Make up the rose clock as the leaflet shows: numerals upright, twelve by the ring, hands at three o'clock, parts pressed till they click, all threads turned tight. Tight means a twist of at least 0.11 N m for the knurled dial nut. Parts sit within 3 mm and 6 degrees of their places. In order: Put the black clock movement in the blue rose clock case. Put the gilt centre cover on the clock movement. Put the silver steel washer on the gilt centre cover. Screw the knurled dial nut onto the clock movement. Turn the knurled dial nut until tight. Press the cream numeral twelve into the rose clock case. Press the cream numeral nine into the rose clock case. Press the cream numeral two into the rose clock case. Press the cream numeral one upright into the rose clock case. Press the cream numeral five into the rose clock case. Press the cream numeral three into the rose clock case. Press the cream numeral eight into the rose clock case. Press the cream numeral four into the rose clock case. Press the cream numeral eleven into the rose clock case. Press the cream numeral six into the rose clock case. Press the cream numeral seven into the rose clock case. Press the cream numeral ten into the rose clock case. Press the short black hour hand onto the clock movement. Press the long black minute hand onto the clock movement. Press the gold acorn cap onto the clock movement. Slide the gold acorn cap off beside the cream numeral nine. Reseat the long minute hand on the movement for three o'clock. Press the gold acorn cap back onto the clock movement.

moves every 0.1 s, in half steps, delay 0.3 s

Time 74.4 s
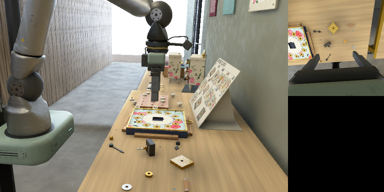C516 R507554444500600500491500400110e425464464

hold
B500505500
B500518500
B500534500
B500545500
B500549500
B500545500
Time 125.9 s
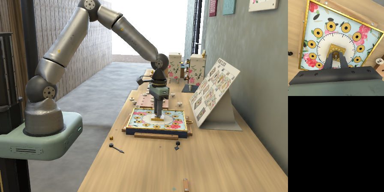C516 R515600527500600500475500597021e441490534

hold
R500500500500500500510
R500500500500500500509
hold
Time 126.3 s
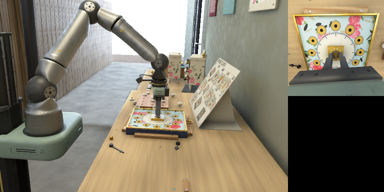C516 R515600527500600500501500600021e440492539

hold
hold
Re499504508
R500500500500492500500e497506514
R500500500500456500500e500500500
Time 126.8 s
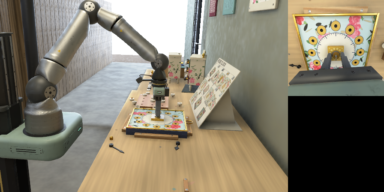C516 R515600527500600500501500600030e440492539

R500500500500416500500
R500500498500400500500
R500500500500396500500
R500498500500396500500
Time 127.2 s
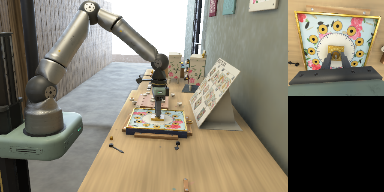C516 R515600527500600500487500599030e440493540

R500498500500396500500
R500500500500396500500
R500500500500396502500
R500500500500396502500
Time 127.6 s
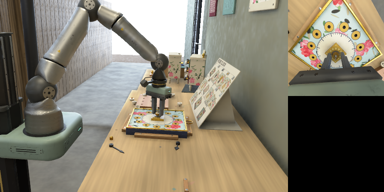C516 R515600527500600500421500561030e441489532

R500500500502396500500
R500500500502396500500
R500500500500394500500
R500500500500396500500
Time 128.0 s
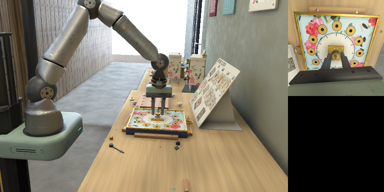C516 R515600527500600500401500486030e443487525

R500500500500396500500
R500500500500396500500
R500500500500396500500
R500500500500396500500
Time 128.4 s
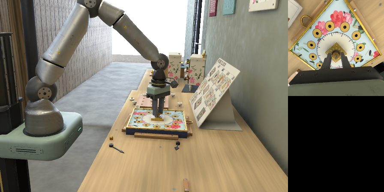C516 R515600527500600500441500420030e444485518

R500500500500396500500
R500500500500396500500
R500500500500396500500
R500500500500396500500
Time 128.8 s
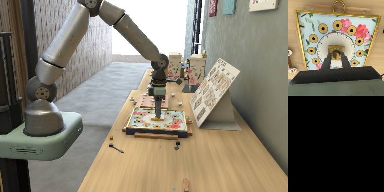C516 R515600527500600500516500401030e446485512

R500500500500396500500
R500500500500396500500
R500500500500396500500
R500500500500396500500
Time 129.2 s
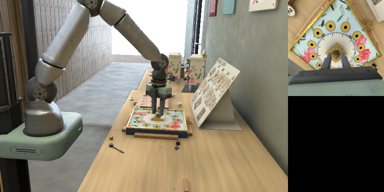C516 R515600527500600500582500442030e447485507

R500500500500396500500
R500500500500396500500e505502482
R500500500500396500500
R500502500500396500500
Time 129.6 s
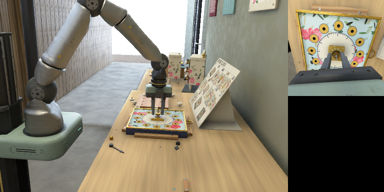C516 R515600527500600500598500518030e449485501

R500502498500396500500
R500500500500396500500
R500498500500396500500
R500500500500396500500
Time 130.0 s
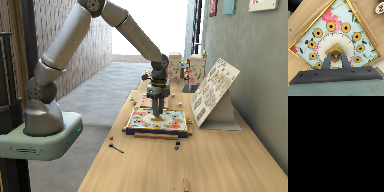C516 R515600527500600500556500583030e450486497

R500502500500402500500e513512461
R500500500500440500500
R500500500500480500500
hold
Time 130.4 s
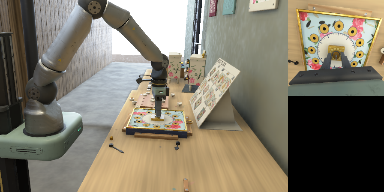C516 R515600527500600500480500598030e452487490

R500500500500500500495
hold
R500500500500500500495
hold
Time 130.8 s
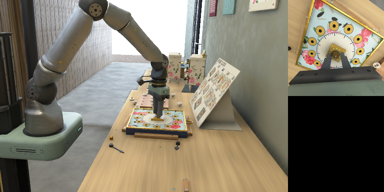C516 R515600527500600500455500589030e453488487

R500500500500500500495
hold
R500500500500500500495
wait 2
R500500500500546500500e503504492
R500500500500590500500
R500500500500604500500
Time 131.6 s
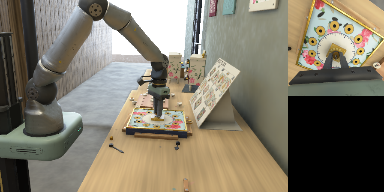C516 R515600527500600500455500589022e453488487

R500500500500604500500
R500500500500604500500
R500500500500606500500
R500500500500606500500
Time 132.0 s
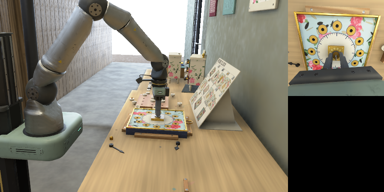C516 R515600527500600500506500600022e453488488

R500500498500606500500
R500500498500604500500
R500500498500604500500
R498500498500604500500
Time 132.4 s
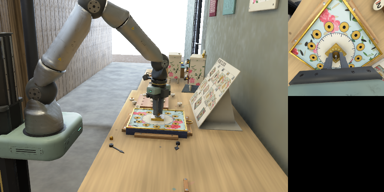C516 R515600527500600500576500565022e451486495

R498500498498606500500
R498500498498606500500
R498500498500604500500
R498500498500604500500
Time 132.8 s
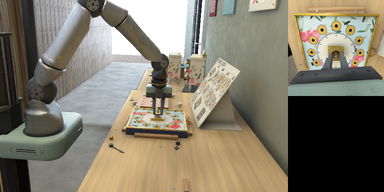C516 R515600527500600501600500491022e449485500

R498500498500606502500
R498500498500604502500
R498500500500604502500
R498500500500604500500
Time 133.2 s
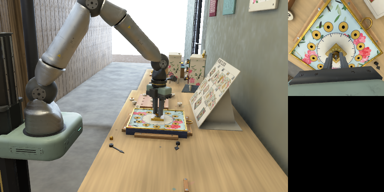C516 R515600527501600500563500422022e447485505

R498500500500606500500
R498500500500606502500
R498500500500604502500
R498500500500604500500
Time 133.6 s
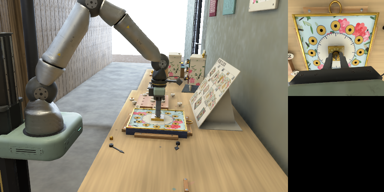C516 R515600527500600500488500401022e446485511

R498500500500606500500
R498500500500606500500
R498500500500604500500
R498500500500604500500
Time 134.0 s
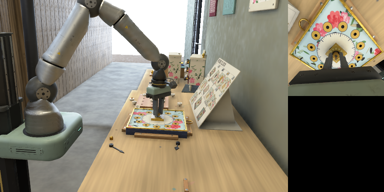C516 R515600527500600500421500439022e445485516

R498500500500606500500e493508538
R500500500500606500500
R500500500500604500500
R500500500500604500500e493512540
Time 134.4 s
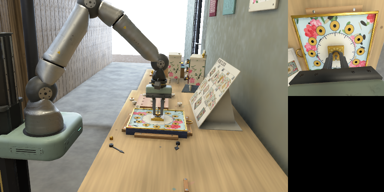C516 R515600527500600500401500515022e443486521

R500500500500604500500
R500500500500606500500
R500500500500598500510e492524553
R500500500500560500508
